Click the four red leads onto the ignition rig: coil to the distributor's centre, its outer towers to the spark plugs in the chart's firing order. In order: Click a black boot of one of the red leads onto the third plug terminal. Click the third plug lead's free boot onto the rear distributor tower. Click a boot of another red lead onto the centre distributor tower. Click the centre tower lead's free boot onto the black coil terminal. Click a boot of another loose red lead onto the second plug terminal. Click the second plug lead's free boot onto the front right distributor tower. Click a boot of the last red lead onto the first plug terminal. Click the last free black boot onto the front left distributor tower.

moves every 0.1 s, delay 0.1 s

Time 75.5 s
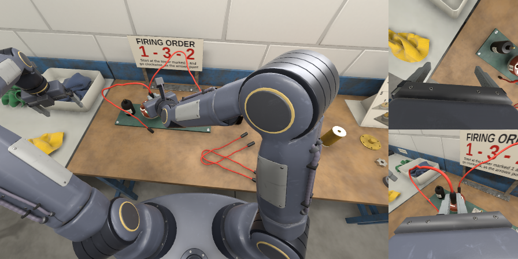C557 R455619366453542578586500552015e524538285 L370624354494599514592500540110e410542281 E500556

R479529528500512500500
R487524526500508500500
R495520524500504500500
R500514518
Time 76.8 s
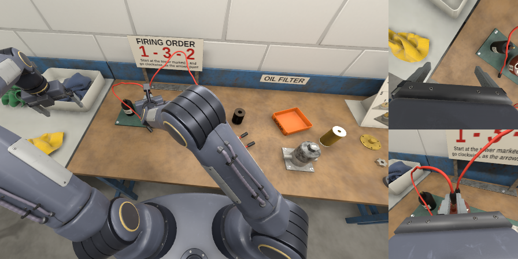C557 R445637385470541586594500533015e499557292 L370624354494599514592500540110e410542280 E500556

R500508498
R501508498
R502509499
R500512500500500501500
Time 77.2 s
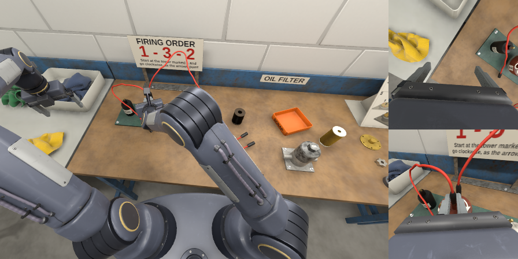C557 R444640385469541586594500533015e498560293 L370624354494599514592500540110e410542280 E500556

R500516500
R500520500
R500522500
R500523500
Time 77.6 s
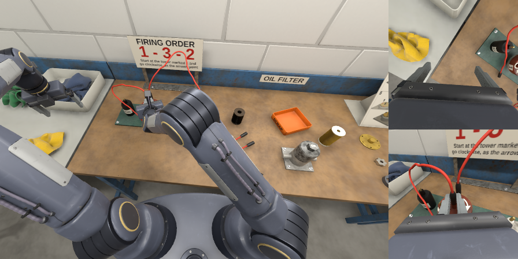C557 R444642385469537588594501533015e497562296 L370624355494599514592500540110e409542282 E500556

R500521500
hold
hold
R500515500
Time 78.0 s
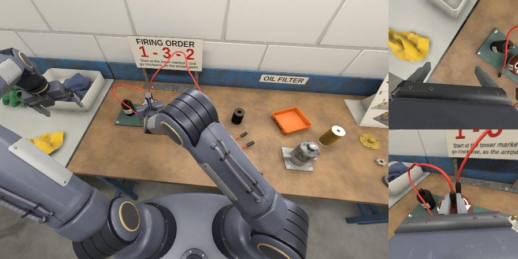C557 R444643386469536588595501532015e496563297 L370624355494599514592500540110e409542282 E500556

R500510500
R500504500
R500499500
R500498500
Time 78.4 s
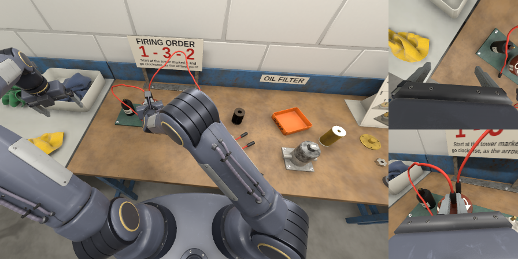C557 R444643385469538587595501533015e497561295 L370624354494599514592500540110e410542281 E500556

hold
hold
hold
R500497499
R500496500
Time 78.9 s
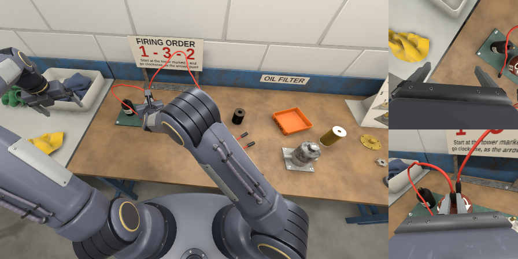C557 R445643384470541586594501533015e497561294 L370624354494599514592500540110e410542280 E500556

hold
hold
R500497500501500500511
hold
R500498499
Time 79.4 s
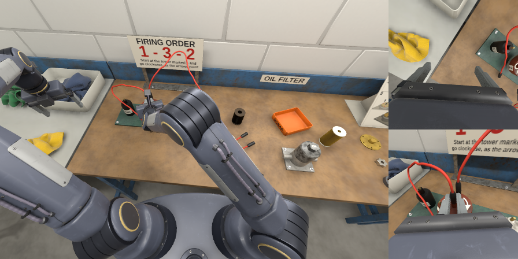C557 R444643384470541586594501533015e497561294 L370624354494599514592500540110e410542280 E500556

hold
hold
R502500498
R503498495
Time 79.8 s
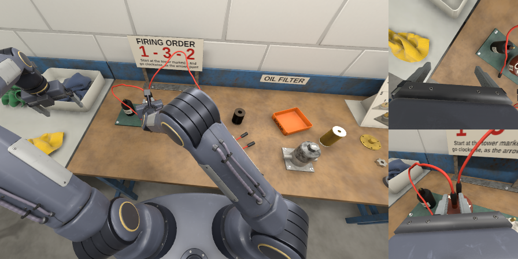C557 R444642385470540586594501533026e497561294 L370624354494599514592500540110e410542280 E500556

R504496492 L502499499
R506493486500499500500 L507500499500499500500
R509490479499498500500 L513502500500498500500
R513485470497497499500 L524505501499497500500
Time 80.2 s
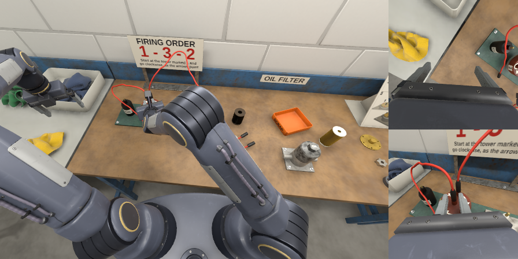C557 R446640380469541586594501534026e499558292 L372625354494599514591500541110e411542280 E500556

R518483464495494498540 L535508502499495500460
R527483462493491497500 L545511503499493499460
R538485464491490496500 L552514503499492499460
R547489470490489495500 L554514504499492499500
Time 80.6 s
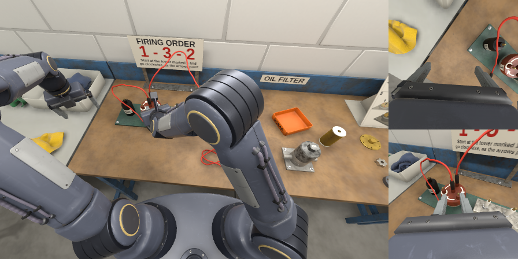C557 R455634366462548579590501543038e510545287 L387629356494599511588500548110e414540281 E500556

R555491474490489495500 L555514504499492499460
R559493478490490494500 L554514503498491499460
R561494480490492493500 L554515503499491499460
R563493483490494493500 L553518503499492499466
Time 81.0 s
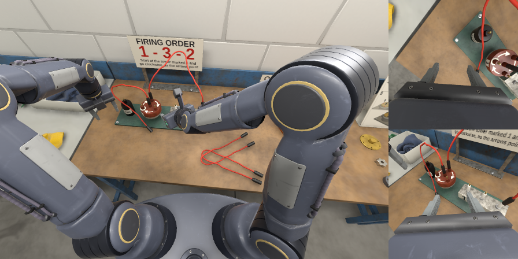C557 R474630356456560566584501555066e536534283 L407635357493599509582500557070e419539284 E500556

R564492486490496493500 L552521503499492499500
R565492490490499493500 L551525502499491498500
R564492492490501493500 L547528502499491498500
R565492493490504493500 L541531502499492499500
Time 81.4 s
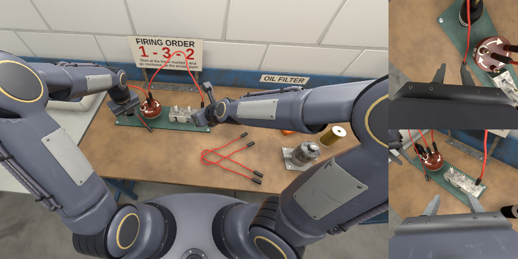C557 R500627350459573554580501560066e557530272 L429644359494600506574500567036e426540291 E500556

R566493495490506493500 L534532501499494499500
R567495498489509493500 L524529501500495499500
R567496500489512493500 L514523501500497499500
R566498502489515493500e502500495 L505515501
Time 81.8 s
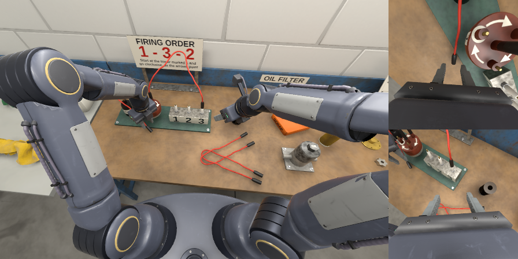C557 R528624348469584545585502553066e565529261 L443658360495600504567501574036e434545302 E500556

R567499503489518494500e496500501 L500509501
R566499504489519495500e492500508
R568499504489521495500e489500515
R568500503488523496500e486500523 L500499499
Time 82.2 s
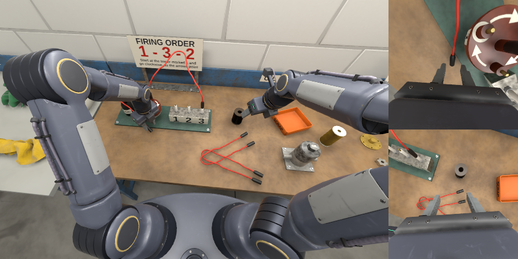C557 R555624349486592536595502531066e566529261 L445662360495600504566500575036e435547305 E500556

R566500503488524497500e485502530
R559500503490522499500e486505533
R551499502491520499500e490508532
R536499501493514499500e494507526
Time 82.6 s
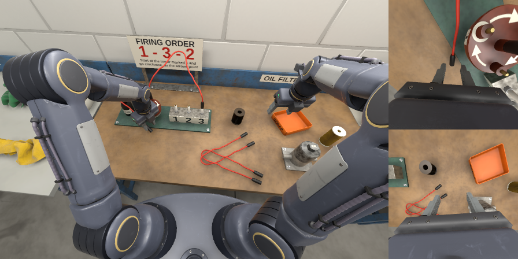C557 R582624350499597522600502498066e561530272 L445662360495600504566500575036e435547305 E500556

R522499500496509500500e497505517
R510499499
hold
R500499499500500499500
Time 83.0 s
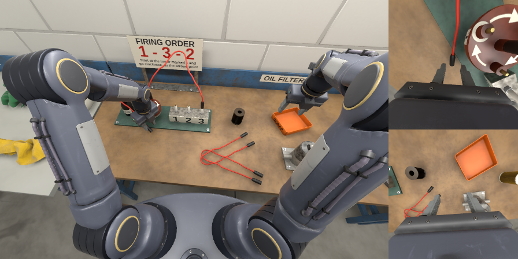C557 R594624351502599515599501483066e559532279 L445662360495600504566500575036e435547305 E500556

hold
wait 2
R499499499 L499500499
R498499500
hold
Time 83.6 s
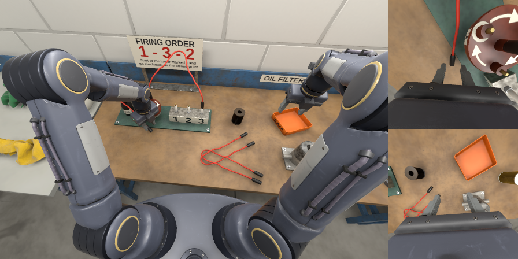C557 R594624351503599515599500483066e559532279 L445662360495600504566500575036e435547305 E500556

hold
hold
L497504500500499500500
L495510501
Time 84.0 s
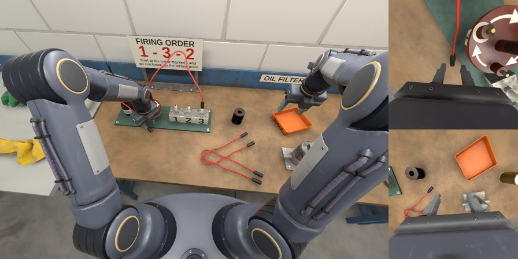C557 R593624351503599515599500483066e559532279 L444662360495600504566500575036e435547305 E500556

L494516501501499500500
L494518501
L496514501
L498508501
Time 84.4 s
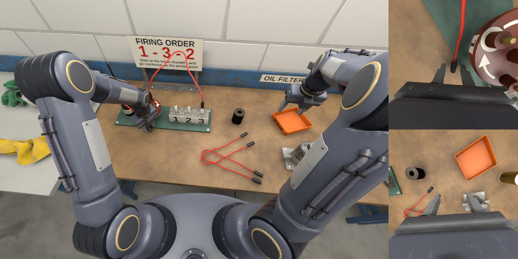C557 R593624351503599515599500483066e559532279 L442669361495600505565500576036e435550308 E500556

L499502500
hold
L500500499500500500464
hold
L500499499
hold
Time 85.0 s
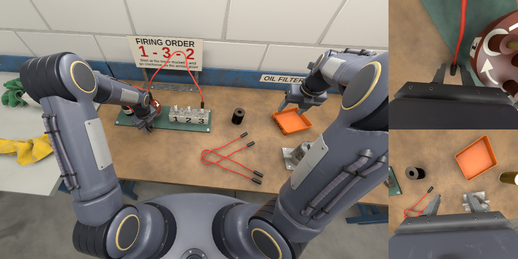C557 R593624351502599515599500483066e559532279 L442671362495600505565500576036e435551310 E500556

hold
hold
hold
hold
L500496499
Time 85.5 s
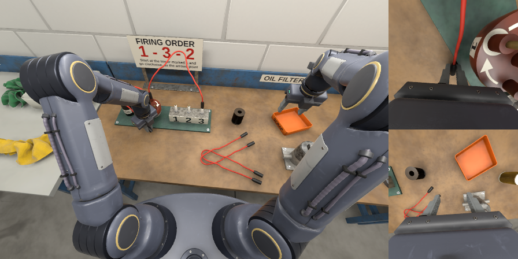C557 R593624351503599515599500483066e559532279 L442671362495600505565500576014e435551310 E500556

L500492499
L499487498501502501500
L498482498502506502500
L497479497503511503500
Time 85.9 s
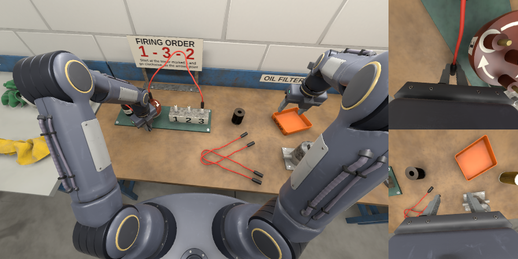C557 R593624351503599515599500483066e559532279 L442668361495600505566500575014e435550308 E500556

L495477496505515504500
L494477495507519505500
L493478495508521506500
L493478494509522506500
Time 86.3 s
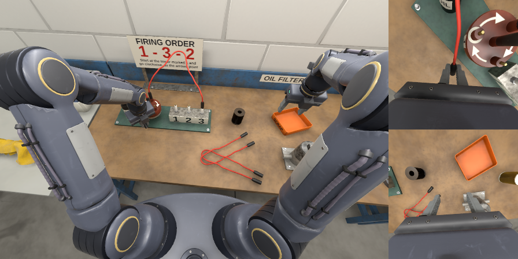C557 R593624351502599515599500483066e559532279 L440657360491598516583499556014e434543300 E500556

L492478494510522505500
L492478495511522504500
L490477495511521504500
L487476497512520503500
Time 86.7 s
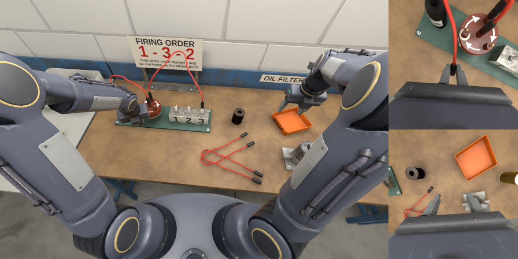C557 R593624351502599515599500483066e559532279 L437649358491595531595499530014e429537287 E500556

L483477500514519502500
L477479503516517501500
L474480505516514500500
L475482507515509500500
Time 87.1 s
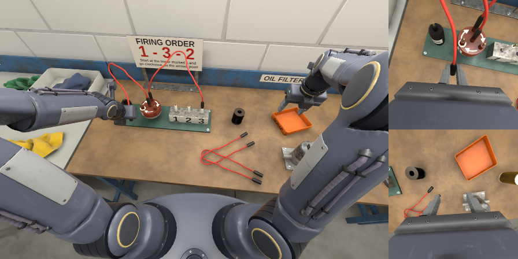C557 R593624351502599515599500483066e559532280 L429640359500586551600499502014e421534274 E500556

L478485507513505500500
L483489506511503500500
L484490506510501500500
L484490509511499500500
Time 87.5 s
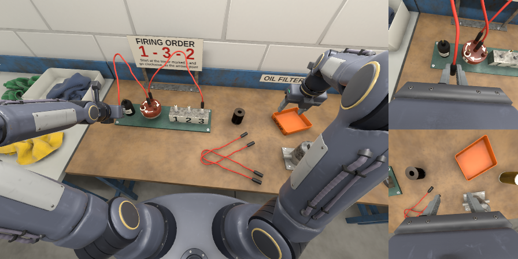C557 R593624351502599515599500483066e559532280 L420633362505573568600500492014e413536266 E500556

L482490518516496499500
L484493527519493499500e491509519
R500500499 L489498534519490500500
L493503536516489501500
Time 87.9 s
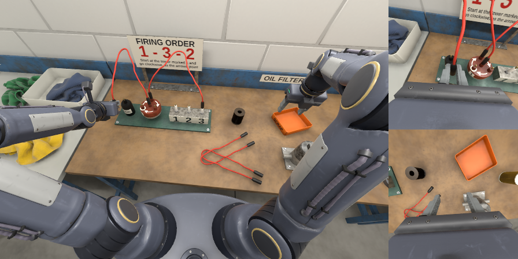C557 R593624351503599515599500483066e559532280 L414630370502559581600500497014e408539268 E500556

L497506535512490501500
L500507532507493500500
L502507526504497500500
L502506519
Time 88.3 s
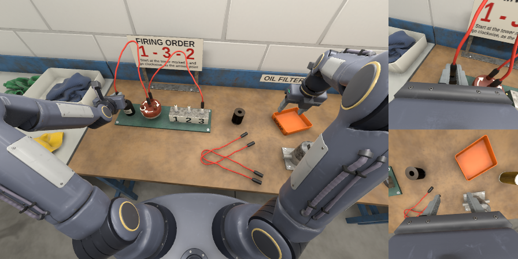C557 R593624351503599515599500483066e559532279 L412633386490543590599500511014e408545285 E500556

L502504513
L502501507
L501500502
hold
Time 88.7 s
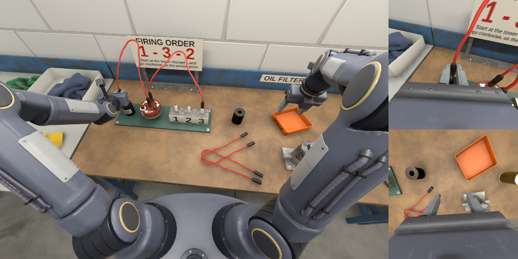C557 R593624351503599515599500483066e559532279 L413635391490542590599500511014e408548291 E500556

hold
L500502499
L499505498
L499507498500500501500
L499509498
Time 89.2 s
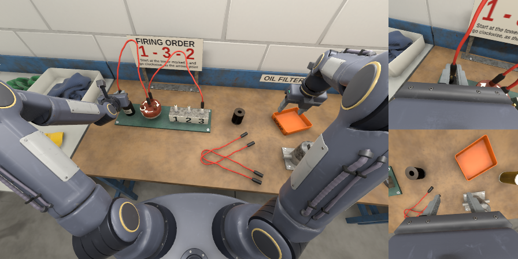C557 R593624351503599515599500483066e559532279 L412636391490542590599500511014e408549292 E500556

L500510498
L499509498
L500509499
L500511499
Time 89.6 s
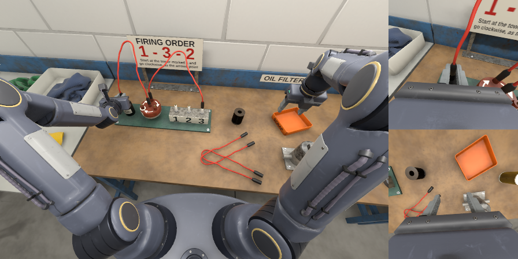C557 R593624351503599515599500483066e559532279 L412640391489542590599501511014e407551294 E500556

L500516499
L500520499
L500522499
L500524499
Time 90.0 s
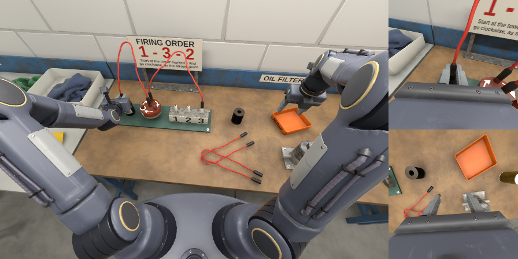C557 R593624352502599515599500483066e558532281 L412641392489538592599501512014e405554298 E500556

hold
L500523500
hold
hold
L500515499
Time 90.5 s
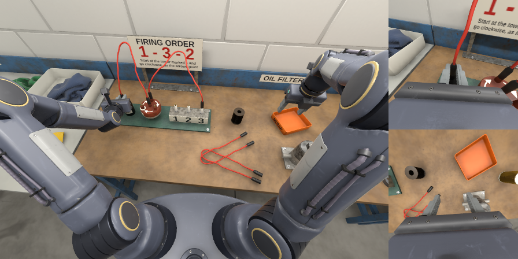C557 R593624352502599515599500483066e558532281 L411642392489537592599501512014e405555299 E500556

L500510499
L500504499
L500499499
L500498499
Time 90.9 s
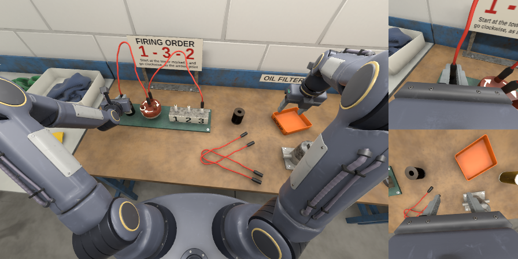C557 R593624351502599515599500483066e559532280 L412642391489540591599501512014e406553296 E500556

hold
hold
hold
hold
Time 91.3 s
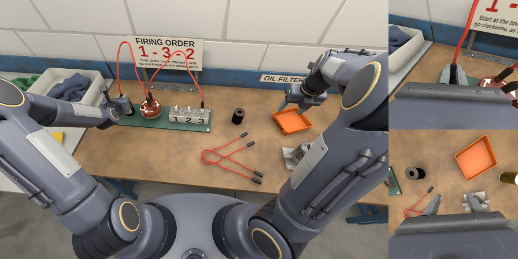C557 R593624351503599515599500483066e559532279 L412642391489542590599501511014e406552295 E500556

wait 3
L500498499500500500511
hold
L500499499
hold
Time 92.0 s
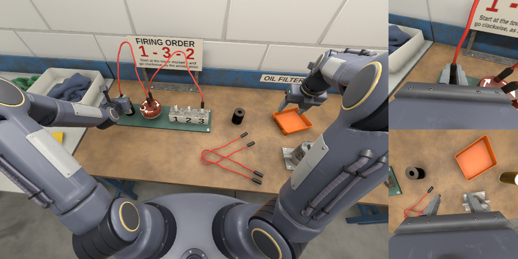C557 R593624351503599515599500483066e559532279 L412642391490543590599500511014e406552295 E500556

L500499498
L501500497
L501499495
L501497492
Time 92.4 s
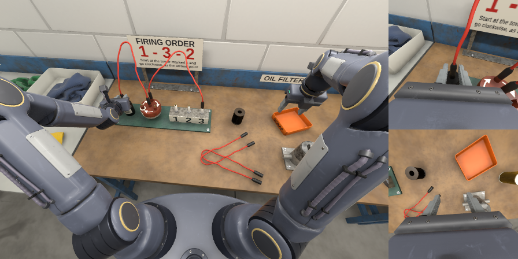C557 R593624351503599515599500483066e559532279 L412642391489542590599501511025e406552295 E500556

L502493485
L503490478498501500500
L504485468494503500500
L503482461488505499540
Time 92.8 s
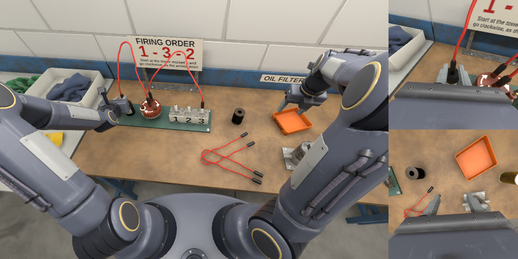C557 R593624351503599515599500483066e559532279 L413640385490543590599501511025e407549291 E500556

L498481458482507498540
L489481457477507498540
L474484461474503499540
L461486467473499499528
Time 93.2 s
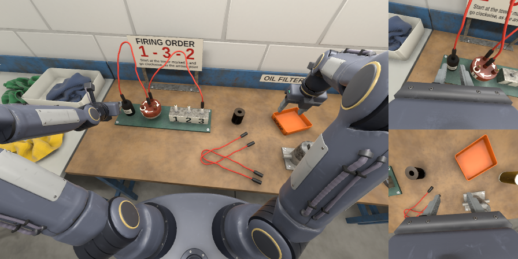C557 R593624351503599515599500483066e559532280 L412632368498563577600500502038e410538269 E500556

L453489477474495498500
L449490484475490497500
L448492489476486497500
L451493491478483497500
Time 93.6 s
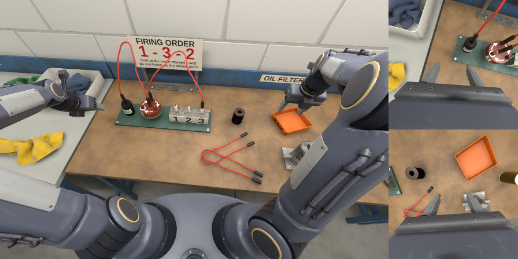C557 R593624351503599515599500483066e559532280 L393627358496588548600499509066e411536264 E500556

L456494493481483496500
L464495494484485496500
L477497495489489497500
L486497496494493499500
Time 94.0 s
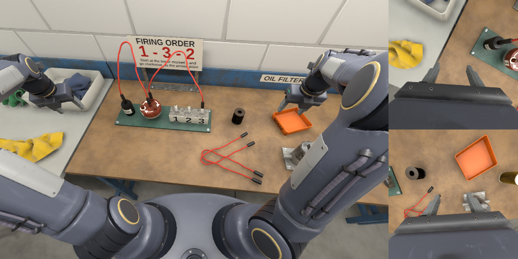C557 R593624351503599515599500483066e559532279 L376625355494597523595499530066e406542274 E500556

L494498498498497500500
L498499499499499500500
hold
hold
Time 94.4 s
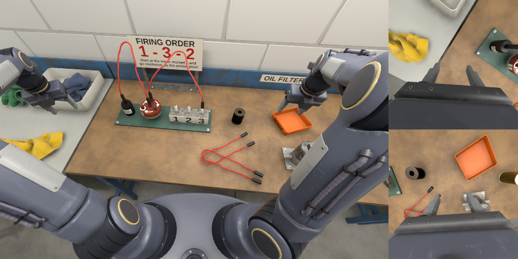C557 R593624351503599515599500483066e559532279 L370624354494599514592500538066e405544277 E500556

B499500500
B491501500
B477502500
B461503500
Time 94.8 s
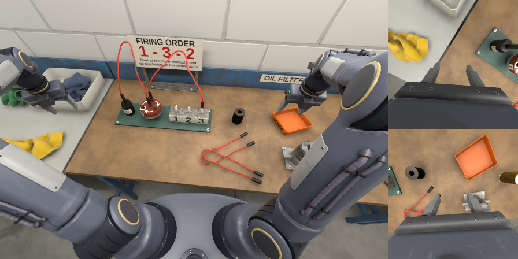C557 R593624351503599515599500483066e559532278 L370624354494599513592500538066e405544276 E500556

B450504499
B446505499
B449505499
B456504500
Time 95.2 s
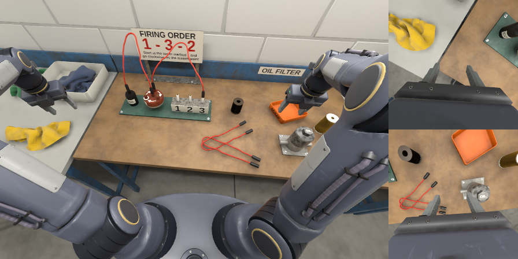C557 R593624351502599516599500483066e559532279 L370623354494599514592500538066e405543277 E500556

B470503500
B487501500
hold
hold
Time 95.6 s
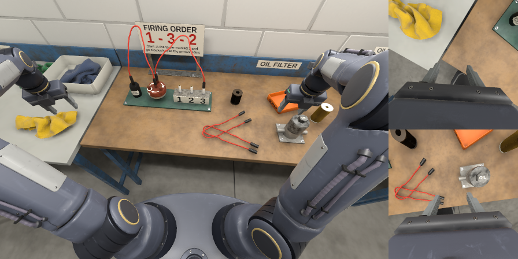C557 R593624352503599516599500483066e559532281 L371624355494599514592500538066e405544279 E500556

hold
hold
hold
hold
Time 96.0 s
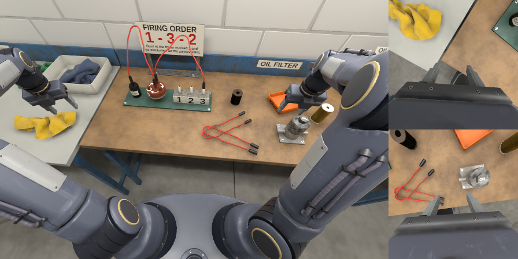C557 R593624351503599515599500483066e559532279 L371624354494599514592500538066e405544277 E500556

hold
R499502498499498500500
R497505497498495500500
R494509495495490500500
